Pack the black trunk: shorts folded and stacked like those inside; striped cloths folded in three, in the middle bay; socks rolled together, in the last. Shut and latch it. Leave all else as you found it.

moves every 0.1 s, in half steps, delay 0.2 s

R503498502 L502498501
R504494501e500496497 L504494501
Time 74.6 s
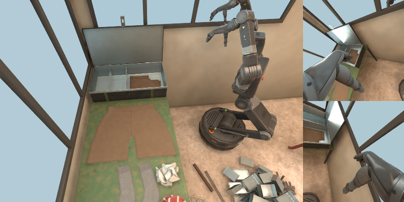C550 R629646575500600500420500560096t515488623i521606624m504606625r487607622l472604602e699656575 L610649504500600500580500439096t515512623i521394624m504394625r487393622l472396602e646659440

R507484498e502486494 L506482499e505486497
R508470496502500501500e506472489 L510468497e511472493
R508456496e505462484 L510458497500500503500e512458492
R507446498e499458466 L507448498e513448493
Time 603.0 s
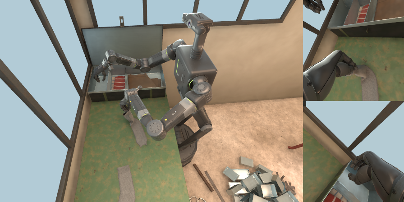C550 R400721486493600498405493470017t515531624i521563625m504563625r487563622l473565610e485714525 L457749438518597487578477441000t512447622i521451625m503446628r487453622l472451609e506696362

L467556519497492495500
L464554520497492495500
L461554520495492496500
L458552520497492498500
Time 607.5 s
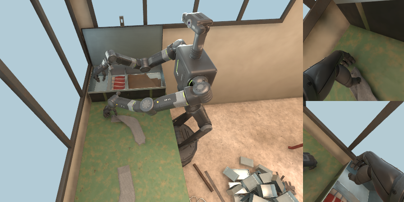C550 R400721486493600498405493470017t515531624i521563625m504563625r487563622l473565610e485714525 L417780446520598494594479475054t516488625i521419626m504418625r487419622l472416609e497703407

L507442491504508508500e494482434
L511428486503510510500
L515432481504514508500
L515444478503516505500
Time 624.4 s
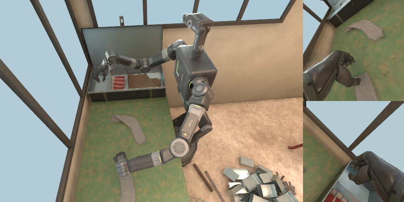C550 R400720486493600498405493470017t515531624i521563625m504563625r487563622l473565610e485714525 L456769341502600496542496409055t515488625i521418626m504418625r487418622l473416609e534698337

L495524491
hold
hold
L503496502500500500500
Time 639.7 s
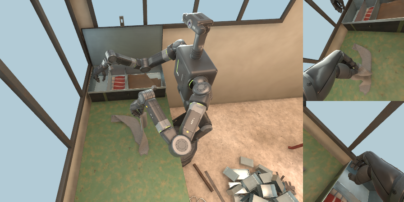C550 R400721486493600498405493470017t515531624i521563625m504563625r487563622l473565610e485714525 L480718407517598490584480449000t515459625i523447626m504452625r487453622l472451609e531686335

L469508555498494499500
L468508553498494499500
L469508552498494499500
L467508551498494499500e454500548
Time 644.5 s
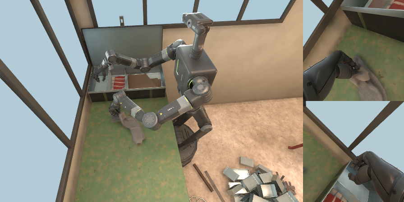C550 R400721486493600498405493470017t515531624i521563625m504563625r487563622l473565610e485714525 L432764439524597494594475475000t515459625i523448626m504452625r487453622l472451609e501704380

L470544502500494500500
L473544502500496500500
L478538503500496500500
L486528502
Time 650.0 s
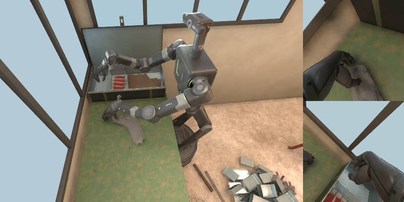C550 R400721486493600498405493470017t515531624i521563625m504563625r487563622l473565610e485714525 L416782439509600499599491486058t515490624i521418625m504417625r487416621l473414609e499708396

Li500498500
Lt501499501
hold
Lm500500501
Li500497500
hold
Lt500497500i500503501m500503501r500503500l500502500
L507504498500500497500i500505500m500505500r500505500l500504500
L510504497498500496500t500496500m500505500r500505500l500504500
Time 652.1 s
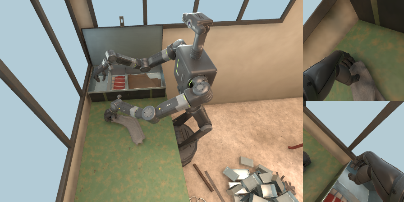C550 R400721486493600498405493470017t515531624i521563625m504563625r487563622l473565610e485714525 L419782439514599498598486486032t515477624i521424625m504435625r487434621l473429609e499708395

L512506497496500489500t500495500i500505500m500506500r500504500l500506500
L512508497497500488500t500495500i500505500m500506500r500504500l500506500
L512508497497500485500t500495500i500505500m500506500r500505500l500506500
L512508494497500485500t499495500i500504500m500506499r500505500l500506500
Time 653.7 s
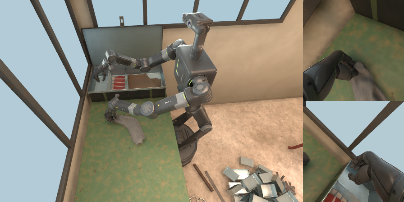C550 R400721486493600498405493470017t515531624i521563625m504563625r487563622l473565610e485714525 L421782439528596496595472486003t515465626i521444626m503451627r487453622l473451610e498705401

Li500507498
Lt501483495i499507497m501505497
Lt503468488i498514494m501509495
Lt505456478i498521490m502512493
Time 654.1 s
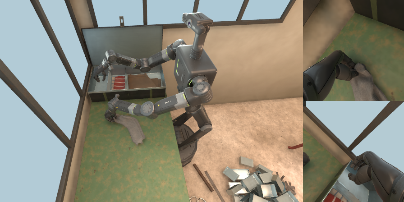C550 R400721486493600498405493470017t515531624i521563625m504563625r487563622l473565610e485714525 L421782439528596496595472486002t515467626i521448626m503451627r487453622l473451610e498705401

Lt506456477i499522489m502513493
Li499523489
hold
Lt505457476
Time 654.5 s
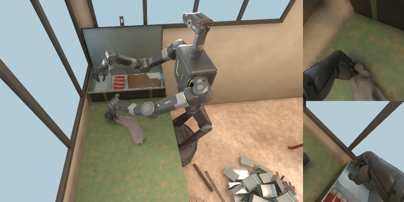C550 R400721486493600498405493470017t515531624i521563625m504563625r487563622l473565610e485714525 L422782439528596496595471486000t515463626i520447626m502451626r487453622l473451610e498705401

L506500499499500502500m501513492
L507496498501500506500
L507490498503500512500e505502458
L510482497503500518500
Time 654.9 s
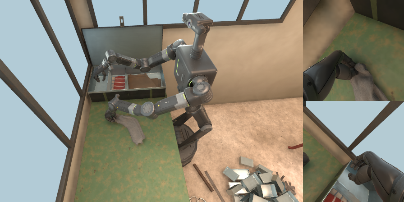C550 R400721486493600498405493470017t515531624i521563625m504563625r487563622l473565610e485714525 L422782438528596495595472486000t516463625i522447626m504451627r487453622l473451610e498706401

L512476497503500522500
L515476497504500524500
L515478497506500525500
L512480497506500525500
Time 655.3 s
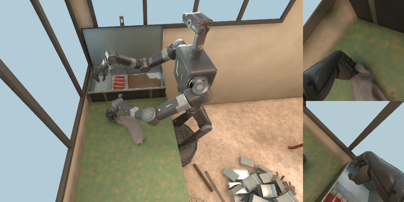C550 R400721486493600498405493470017t515531624i521563625m504563625r487563622l473565610e485714525 L423779438514599497598486486000t516462625i522447626m504450627r487453622l473451610e499706390

L514482498503500525500
L517486498504500524500
L518486497504500524500
L519486495504500524500
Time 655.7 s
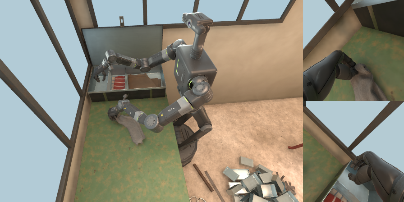C550 R400721486493600498405493470017t515531624i521563625m504563625r487563622l473565610e485714525 L424775438497600500599503486000t516462625i522447626m504450627r487453622l473451610e504709380

L518488497503500522500
L517492498502500520500e521516481
L511494499503500512500
hold
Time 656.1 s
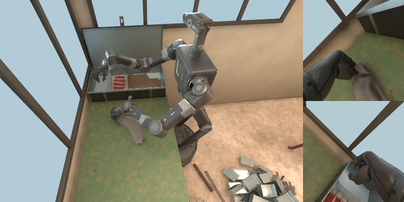C550 R400721486493600498405493470017t515531624i521563625m504563625r487563622l473565610e485714525 L427773437480598503597520486000t516462625i522446627m504450627r487453622l473451610e510713373

L501498498500500503500
hold
L502498501500500500500
hold
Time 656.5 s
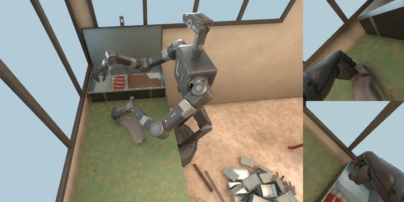C550 R400721486493600498405493470017t515531624i521563625m504563625r487563622l473565610e485714525 L428773437476597503596524486000t516462625i522446627m504450627r487453622l473451610e512715372

hold
L503498500
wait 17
L507498498501500506500
L514498496503502512500
L522500495502502520500
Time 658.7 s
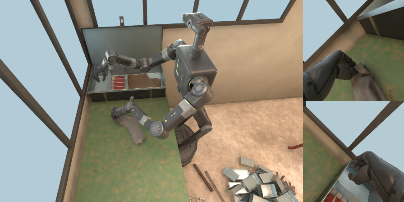C550 R400721486493600498405493470017t515531624i521563625m504563625r487563622l473565610e485714525 L428773437476597503596524486000t516461625i522446627m504450627r487453622l473451610e512715372

L526498493504504524500t504459477
L528500494504504527500
L529500492506504528500
L529504495506504528500e550534489
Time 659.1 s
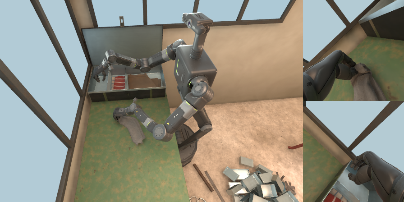C550 R400721486493600498405493470017t515531624i521563625m504563625r487563622l473565610e485714525 L431773437465594505592535485000t516461625i522446627m504450627r487453622l473451610e517719369

L529506492506504528500e550534491
L529512492505504529500e555538498
L530518491504504527500e556538504
L526520493504502521500e546530506
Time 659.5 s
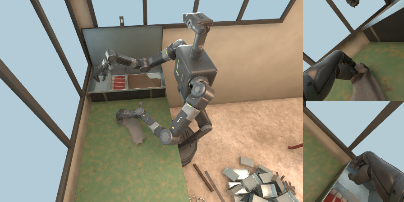C550 R400721486493600498405493470017t515531624i521563625m504563625r487563622l473565610e485714525 L436773436448585510583553484000t516461625i522446627m504450627r487453622l473451610e528726366

L519516495503502515500
L510508500503502510500
hold
L502498501
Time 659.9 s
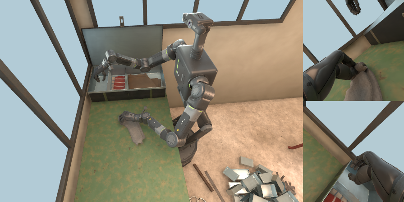C550 R400721486493600498405493470017t515531624i521563625m504563625r487563622l473565610e485714525 L440777434436576514574565484000t516461625i522446627m504450627r487453622l473451610e537732366

hold
hold
Lt504464481i497522490m501512493r500498500l499498500
Lt501482491i498509495m500501496r500492500l497490501
Lt499504499i499494499m498488500r499485501l499484500
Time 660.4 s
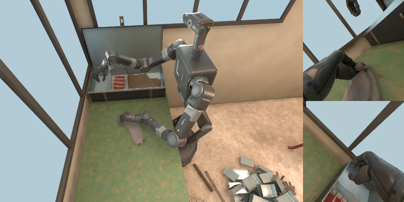C550 R400721486493600498405493470017t515531624i521563625m504563625r487563622l473565610e485714525 L440777434435575514573567484000t516461625i522446627m505450627r487453622l473451610e538733366

Lt499512500i500490499m498490498r500482501l501487500
L501496498t499515501i500489499m499487499r500489500l501492499
Lm500492499r501494499l501494499
Lt500503500i500498500m500496500
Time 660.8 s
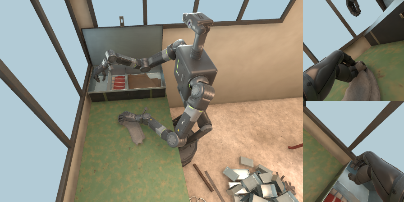C550 R400721486493600498405493470017t515531624i521563625m504563625r487563622l473565610e485714525 L440777434435575514573567484014t515467624i521437626m504439625r487436622l472436610e538733366

L502498501r500499500
hold
L504496501m500501500
L506492499
L506492499
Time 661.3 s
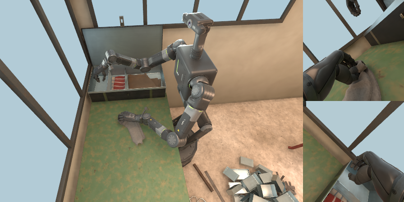C550 R400721486493600498405493470017t515531624i521563625m504563625r487563622l473565610e485714525 L440777434435575514573567484025t515473624i521433626m504433625r487433622l473431609e538733366

L507494498
L512494497
L518492497
L524490496
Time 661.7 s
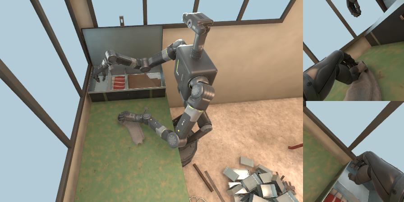C550 R400721486493600498405493470017t515531624i521563625m504563625r487563622l473565610e485714525 L441776434435575514573567484024t515473624i521433626m504434625r487433622l473431609e539732366

L526488493500498497500
L528482494497496490500
L524474496497494482500
L518464497495492478500
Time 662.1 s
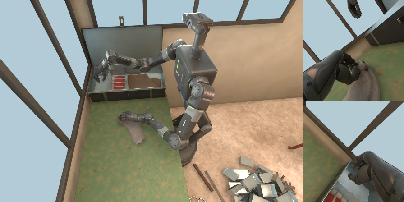C550 R400721486493600498405493470017t515531624i521563625m504563625r487563622l473565610e485714525 L445774433435575514573566485024t515473624i521433626m504434625r487433622l473431609e541732363

L508460499496492476500
L502462501496492476500
L498472503498494480500
L500486503499496489500
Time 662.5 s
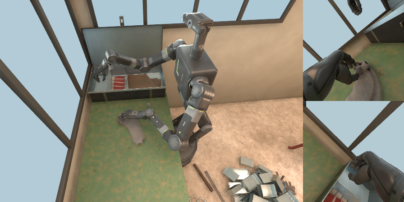C550 R400721486493600498405493470017t515531624i521563625m504563625r487563622l473565610e485714525 L449769432446584509583555487024t515473624i521433626m504434625r487433622l473431609e538728359

hold
hold
hold
Lt504498500i500496500m500499501
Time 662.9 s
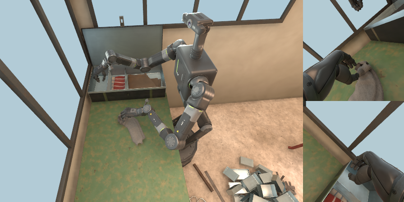C550 R400721486493600498405493470017t515531624i521563625m504563625r487563622l473565610e485714525 L449766433454588506588547489024t515473624i521433626m504434625r487433622l473431609e535726359

Lt527487498i501481501m500486504r500495501
Lt546468486i503453494m500462504r498473502l497490500
Lt544451469i505436477m500435490r496445493l492474496
Lt519443458i504452476m500436478r496436478l490460486
Lt495454463i502475482l492461479
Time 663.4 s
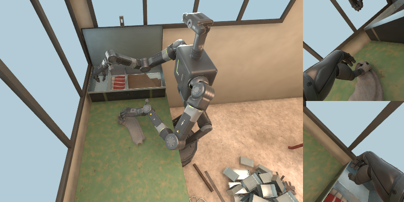C550 R400721486493600498405493470017t515531624i521563625m504563625r487563622l473565610e485714525 L449766432454588506588547489032t544460622i523410626m504416630r487423624l472428609e535726359

Lt490475479l496478485
Lt492491493i500494493m501492491r499492492l499492493
Lt494496499m501494493l499495495
L499502502500498500500e491500505
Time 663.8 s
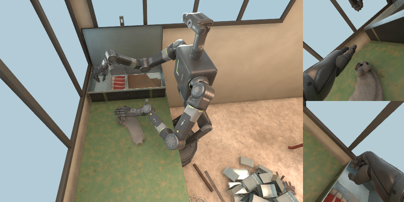C550 R400721486493600498405493470017t515531624i521563625m504563625r487563622l473565610e485714525 L449766433454588506588547489028t562400576i527360602m504353609r483360603l461382591e535726359

L492510507499492502500i500499499e489508520
L483522515499484502500t496498500l500499499
L475532521500478503500t497499500
L471540523499474504500t501500500
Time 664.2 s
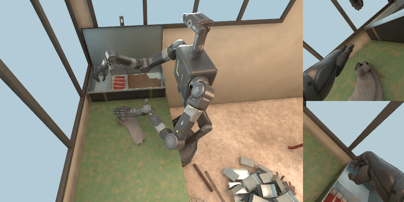C550 R400721486493600498405493470017t515531624i521563625m504563625r487563622l473565610e485714525 L448767433453588505588547491030t557396574i527356597m505347602r482356598l460378586e533727361

L470542525499474504500t499500500
L470542525499474504500t501500500
L471542523499474504500
L474536520499476504500e481512575
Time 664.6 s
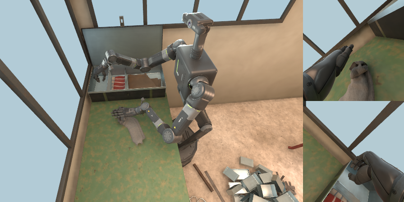C550 R400721486493600498405493470017t515531624i521563625m504563625r487563622l473565610e485714525 L442775437451587497587549506029t555396574i527356597m505347602r482356598l460377585e531733375

L479528517499480504500
L487516510500488503500
hold
L501500498500498500500
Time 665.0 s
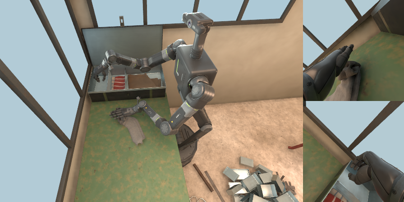C550 R400721486493600498405493470017t515531624i521563625m504563625r487563622l473565610e485714525 L436783441450586488584551520029t556396574i527356597m505347602r482356598l460377585e528737390

hold
hold
L501502498
L501508498
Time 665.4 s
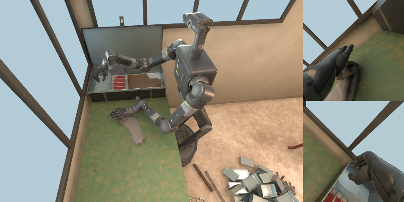C550 R400721486493600498405493470017t515531624i521563625m504563625r487563622l473565610e485714525 L436784441450586487583551522029t556396574i527356597m505347602r482356598l460377585e528737392

L503516500
L503520500
L503522500
L501522498
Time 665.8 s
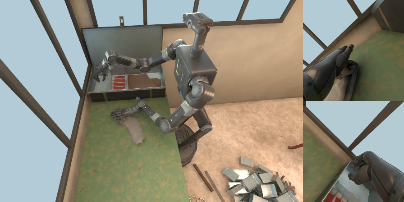C550 R400721486493600498405493470017t515531624i521563625m504563625r487563622l473565610e485714525 L436786442451586487583551522029t556396574i527356597m505347602r482356598l460377585e528737393

L503522500
L503520500
L503518500
L501512498
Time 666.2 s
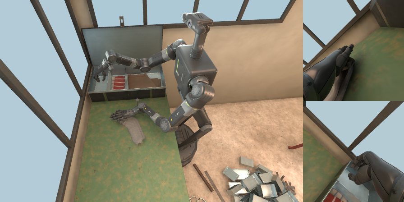C550 R400721486493600498405493470017t515531624i521563625m504563625r487563622l473565610e485714525 L436791442451586487583551522029t556396574i527356597m505347602r482356598l460377585e529738395

hold
L501500498
hold
hold
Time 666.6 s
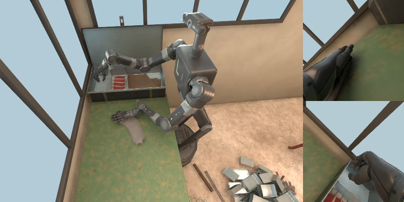C550 R400721486493600498405493470017t515531624i521563625m504563625r487563622l473565610e485714525 L436794442451586487583551522029t556396574i527356597m505347602r482356598l460377585e529738396

hold
L508500499501504498500
L517504498500510497500
L527504496500514497500
L532500495501518498500
